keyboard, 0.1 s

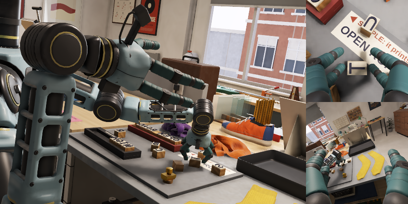R 36 61 608, 74 12 67, 59 38 -72, 112, tips 19 -66 131, 19 66 131, -19 66 131, -19 -66 131. L 212 408 1217, 9 84 54, 99 0 -16, 48, tips 19 32 131, 19 -32 131, -19 -32 131, -19 32 131. Base. Camera 458, 2 19 98, 99 -13 0

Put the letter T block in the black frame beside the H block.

L> x10
